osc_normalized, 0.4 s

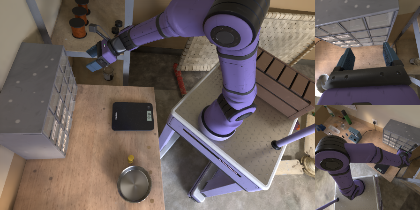R 526 -629 312, 66 -49 -57, -64 -77 -7, 74. Camera 830 -149 896, -49 -22 -84, -64 75 18

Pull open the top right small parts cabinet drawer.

[0.046, -0.273, -0.174, -0.034, 0.090, -0.124, -0.57]
